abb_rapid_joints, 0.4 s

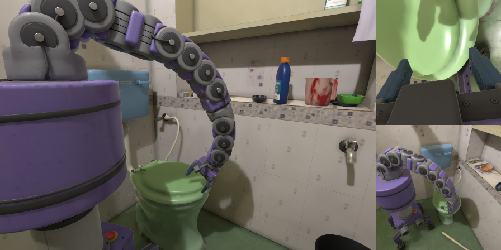R joints 44 36 5 12 39 17 -65, 420 -274 457, 18 51 -84, -28 -79 -54, 94. Torso joints 17. Base. Camera -323 -450 930, 93 27 -26, 28 -96 0
MoveAbsJ [43.9,36.0,4.6,11.6,38.8,17.5,-65.1], vmax, fine, tool0;
g_MoveTo 93.9;
Set_torso [17.3];
Set_base [0.0,0.0,0.0];

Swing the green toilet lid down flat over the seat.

MoveAbsJ [44.3,31.2,6.1,15.5,34.9,17.1,-65.6], vmax, fine, tool0;
Set_base [0.0,-0.1,0.0];
